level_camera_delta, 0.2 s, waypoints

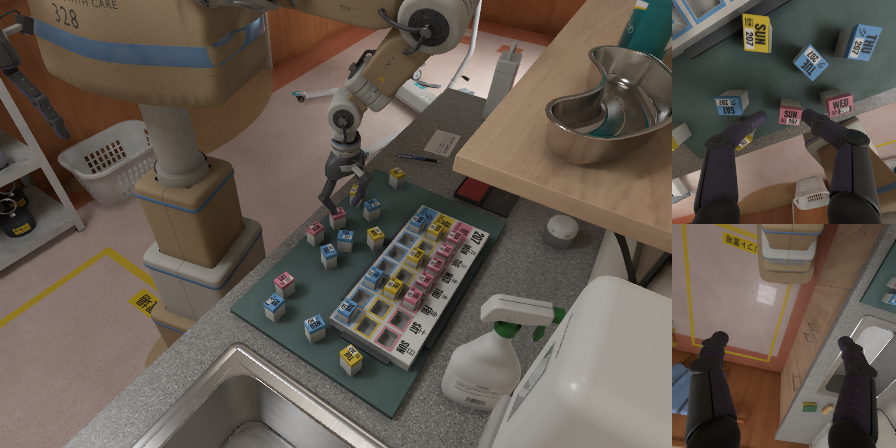R -491 366 601, 0 100 0, 94 0 -35, 126, tips 0 -74 146, 0 74 147. L 24 642 715, 1 100 0, -83 0 -55, 40, tips 0 29 146, 0 -28 146. Base. Camera 1640, 1 70 71, 100 -1 0

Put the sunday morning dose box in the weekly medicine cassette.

R500500500500500500500 L486509507500516501501t500501500i500500500 B500500500
